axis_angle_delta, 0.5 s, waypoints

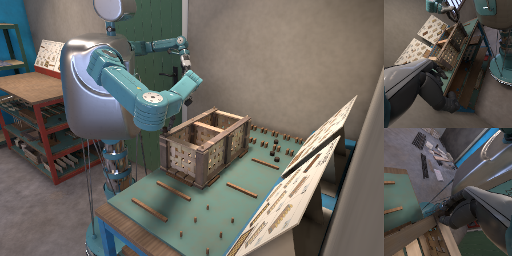R 258 -226 218, 2 4 -100, -97 25 -1, 14, tips 16 34 124, 24 60 125, 6 64 125. L 401 351 280, 0 0 -100, -24 97 0, 25, tips 17 -19 107, 17 -75 107, 6 -43 74. Base. Camera 239 -1161 655, 12 90 -43, 99 -13 2

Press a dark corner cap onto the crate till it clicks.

right position: 0.0 0.0 -0.7; gripper: 0.0; thumb: 0.1 2.4 -0.9; index: -0.2 -1.0 -0.4; middle: 0.0 -1.4 -0.7
left position: 0.0 0.0 0.0; gripper: 2.5; thumb: 0.0 0.0 0.0; index: 0.0 0.0 0.0; middle: 0.0 0.0 -0.1
